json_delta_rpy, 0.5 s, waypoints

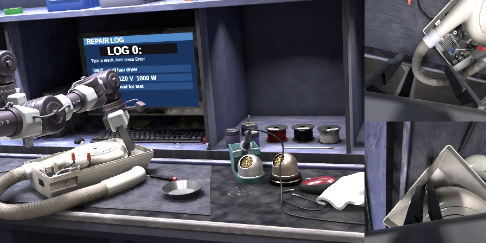R 749 -326 981, 12 -22 -97, -92 -39 -2, 11. L 508 -79 1078, 0 0 -100, 0 -100 0, 104. Camera -829 -1184 1507, 89 38 -24, 37 -92 -10

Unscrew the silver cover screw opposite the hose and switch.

{"right": {"position": {"x": -0.2, "y": 0.1, "z": 0.1}, "rotation": {"roll": 0.0, "pitch": -0.1, "yaw": 0.5}, "grip": 0.00}, "left": {"position": {"x": -0.1, "y": 0.1, "z": 0.0}, "rotation": {"roll": -0.1, "pitch": 0.0, "yaw": 0.0}}}
